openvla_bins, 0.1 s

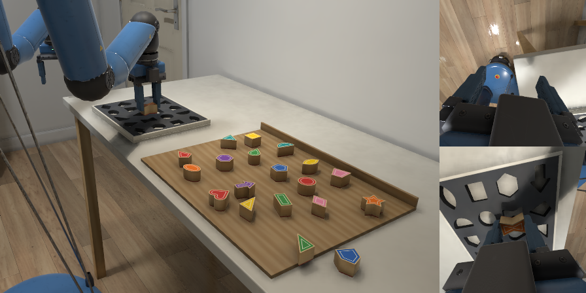R -207 -122 1237, -2 91 41, -82 22 -53, 42. L -551 -232 1469, -2 91 41, 97 -8 22, 94. Base. Camera 462, 2 -91 -41

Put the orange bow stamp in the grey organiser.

128 132 130 128 128 128 106 128 128 128 128 128 128 255 128 128 128
